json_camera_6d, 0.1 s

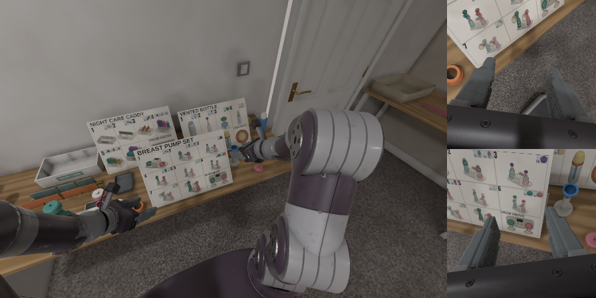R 62 5 697, -52 3 86, 74 -49 46, 58. L -266 194 594, 33 4 94, 88 34 -33, 64. Base. Camera 818, 0 -70 -71
{"right": {"position": [0.062, 0.005, 0.697], "rotation": [-0.431, -0.873, -0.227, 0.740, -0.486, 0.464], "gripper": 0.058}, "left": {"position": [-0.266, 0.194, 0.594], "rotation": [0.339, -0.938, -0.077, 0.880, 0.345, -0.327], "gripper": 0.064}, "base": [0.000, 0.000, 0.000]}

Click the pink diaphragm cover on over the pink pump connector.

{"right": {"position": [0.070, 0.009, 0.707], "rotation": [-0.423, -0.879, -0.222, 0.752, -0.477, 0.456], "gripper": 0.058}, "left": {"position": [-0.265, 0.194, 0.593], "rotation": [0.339, -0.938, -0.077, 0.880, 0.345, -0.327], "gripper": 0.064}, "base": [0.000, 0.000, 0.000]}
